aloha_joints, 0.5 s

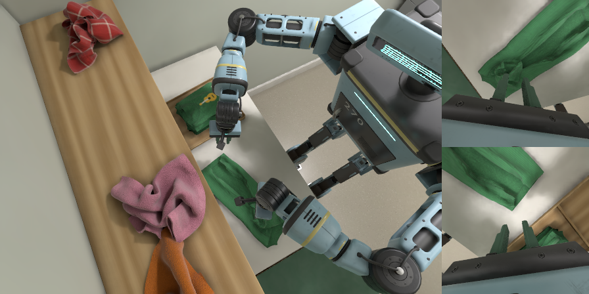R joints 103 48 -94 105 -101 78 -6, 498 -235 135, 8 3 -100, 89 -45 6, 29. L joints 110 17 -101 89 -93 78 36, 507 48 148, 4 0 -100, -59 -80 -3, 28. Torso joints 451. Base. Camera 679 77 1044, -17 -30 -94, -88 47 0
[1.929, 0.305, -1.764, 1.555, -1.622, 1.364, 0.624, 0.26, 1.795, 0.843, -1.634, 1.824, -1.763, 1.356, -0.102, 0.26, 0.451, 0.000, 0.000, 0.000]

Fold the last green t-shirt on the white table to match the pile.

[1.910, 0.330, -1.789, 1.633, -1.667, 1.336, 0.518, 0.00, 1.794, 0.842, -1.634, 1.824, -1.763, 1.356, -0.103, 0.26, 0.451, 0.000, 0.000, 0.000]
